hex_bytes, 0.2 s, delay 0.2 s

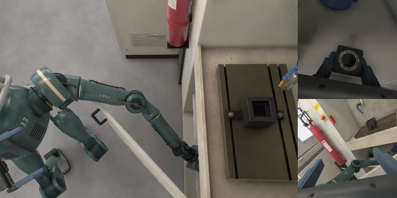R -352 587 114, 84 7 54, 49 32 -81, 110. L 212 1194 153, 67 70 -24, -34 0 -94, 50. Camera 1669, -6 92 39, 100 7 0

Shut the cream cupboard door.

800800800800800800000800800800800800800665
